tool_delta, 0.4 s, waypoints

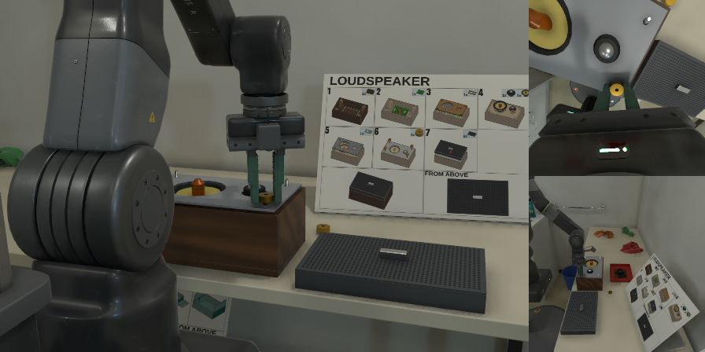R -1 257 852, 0 100 0, 99 0 14, 23. Base. Camera 381, 0 26 97, 100 1 0

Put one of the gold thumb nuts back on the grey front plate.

R500500501500500604477 B500500500
